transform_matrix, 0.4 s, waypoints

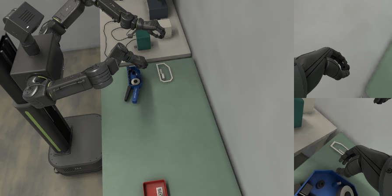R 558 76 69, 7 7 -100, 100 1 7, 17, tips 13 25 105, 20 54 106, 5 54 105, -8 34 56, -18 32 49. L 686 114 251, 63 -10 -77, -69 38 -62, 17, tips 12 -24 104, 20 -54 105, 5 -53 105, -9 -36 47, -18 -35 43. Base. Camera 538 -912 1080, 2 60 -80, 99 -12 -6
right matrix: -0.016 0.998 0.068 0.558 0.998 0.011 0.067 0.076 0.066 0.069 -0.995 0.069; gripper: 0.017; thumb: 0.013 0.025 0.105; index: 0.020 0.054 0.106; middle: 0.005 0.054 0.105; ring: -0.008 0.034 0.056; little: -0.018 0.032 0.049
left matrix: -0.351 -0.689 0.634 0.686 -0.921 0.376 -0.101 0.114 -0.169 -0.619 -0.767 0.251; gripper: 0.017; thumb: 0.012 -0.024 0.104; index: 0.020 -0.054 0.105; middle: 0.005 -0.053 0.105; ring: -0.009 -0.036 0.047; little: -0.018 -0.035 0.043
base: 0.000 0.000 0.000

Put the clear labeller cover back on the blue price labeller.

right matrix: -0.030 0.999 0.026 0.675 0.970 0.023 0.241 0.036 0.241 0.032 -0.970 0.059
left matrix: -0.351 -0.689 0.634 0.686 -0.921 0.377 -0.100 0.114 -0.170 -0.619 -0.767 0.251; gripper: 0.002; thumb: 0.013 -0.038 0.100; index: 0.019 -0.047 0.103; middle: 0.005 -0.046 0.102
